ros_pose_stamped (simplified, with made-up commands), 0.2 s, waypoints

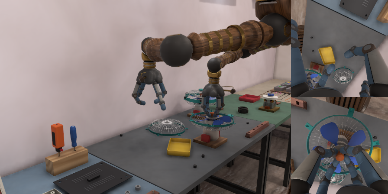R 461 -1 175, 0 -1 -100, 52 86 -1, 22, tips 0 -21 179, 21 -6 178, 9 22 178, -20 9 178. L 585 407 291, -1 -1 -100, 40 92 -1, 46, tips 0 33 163, 146 0 157, 0 -33 163, -144 0 160. Base. Camera -299 1415 653, 65 -72 -24, -74 -67 0
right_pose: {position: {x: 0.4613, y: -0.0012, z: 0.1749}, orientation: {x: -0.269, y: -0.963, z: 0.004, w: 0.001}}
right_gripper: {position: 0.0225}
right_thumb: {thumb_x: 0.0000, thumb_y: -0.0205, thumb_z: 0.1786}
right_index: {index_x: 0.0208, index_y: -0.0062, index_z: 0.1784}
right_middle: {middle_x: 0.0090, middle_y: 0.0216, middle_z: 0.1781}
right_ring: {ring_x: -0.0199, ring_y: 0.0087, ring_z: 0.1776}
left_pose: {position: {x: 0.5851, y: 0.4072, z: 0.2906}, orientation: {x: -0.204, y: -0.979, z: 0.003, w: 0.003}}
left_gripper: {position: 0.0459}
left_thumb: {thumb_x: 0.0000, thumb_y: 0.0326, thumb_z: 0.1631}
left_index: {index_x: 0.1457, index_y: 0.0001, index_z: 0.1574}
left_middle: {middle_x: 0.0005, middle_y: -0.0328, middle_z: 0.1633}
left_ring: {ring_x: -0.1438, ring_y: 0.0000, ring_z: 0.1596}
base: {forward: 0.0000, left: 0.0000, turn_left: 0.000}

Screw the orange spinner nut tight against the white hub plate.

right_pose: {position: {x: 0.4616, y: -0.0014, z: 0.1793}, orientation: {x: -0.271, y: -0.962, z: 0.003, w: 0.001}}
right_gripper: {position: 0.0245}
right_thumb: {thumb_x: 0.0000, thumb_y: -0.0225, thumb_z: 0.1776}
right_index: {index_x: 0.0228, index_y: -0.0052, index_z: 0.1774}
right_middle: {middle_x: 0.0080, middle_y: 0.0225, middle_z: 0.1771}
right_ring: {ring_x: -0.0219, ring_y: 0.0077, ring_z: 0.1766}
left_pose: {position: {x: 0.6061, y: 0.3652, z: 0.2715}, orientation: {x: -0.213, y: -0.977, z: 0.004, w: 0.003}}
left_gripper: {position: 0.0460}
left_thumb: {thumb_x: 0.0000, thumb_y: 0.0328, thumb_z: 0.1632}
left_index: {index_x: 0.1454, index_y: 0.0001, index_z: 0.1577}
left_middle: {middle_x: 0.0004, middle_y: -0.0330, middle_z: 0.1632}
left_ring: {ring_x: -0.1466, ring_y: 0.0000, ring_z: 0.1569}
base: {forward: 0.0001, left: -0.0001, turn_left: 0.000}
